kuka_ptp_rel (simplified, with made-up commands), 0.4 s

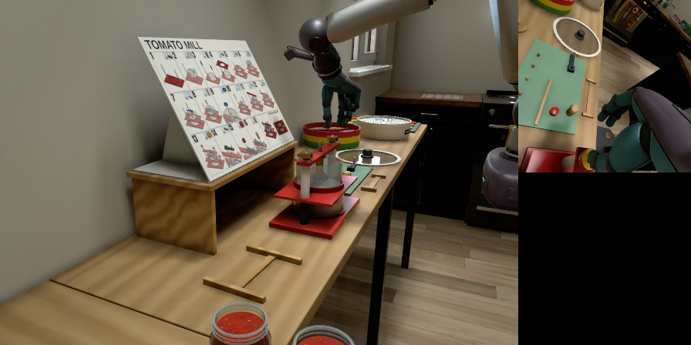R joints -40 34 -28 82 -15 88 125, 510 69 215, -1 0 -100, -32 -95 0, 42, tips 15 18 124, 24 75 126, 7 75 125, -10 40 66, -21 39 60. Torso joints 707. Base. Camera 195 1102 395, 44 -85 -29, -89 -46 0

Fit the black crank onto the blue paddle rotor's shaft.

PTP_REL {A1 1.78, A2 -4.76, A3 0.28, A4 9.16, A5 -7.22, A6 -13.71, A7 -11.05}
GRIP(41.5)
